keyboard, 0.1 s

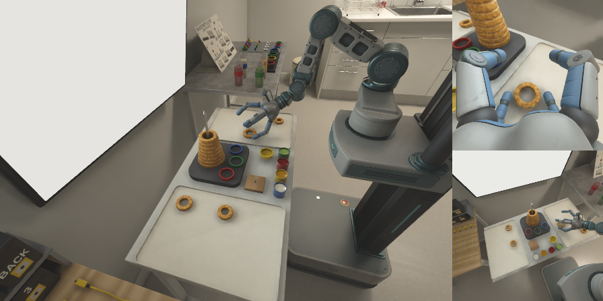R 66 564 790, -85 47 -23, 14 62 77, 114, tips 0 -66 157, 66 0 158, 0 66 158, -66 0 158. Base. Camera 632, -4 67 74, 100 6 0

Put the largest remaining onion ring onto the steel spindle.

> f2 x22 thumb 0 6 0 index -6 0 0 middle 0 -6 0 ring 5 0 0
